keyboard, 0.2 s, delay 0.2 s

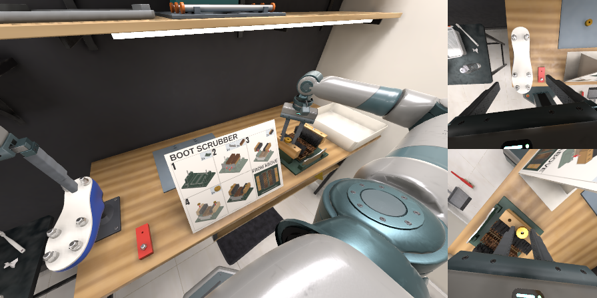R 304 456 541, 0 100 0, -90 0 43, 42. L -401 293 146, 0 100 0, 83 0 57, 128. Base. Camera 583, 0 69 72, 100 0 0

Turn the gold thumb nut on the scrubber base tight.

R> r1 q20 x40
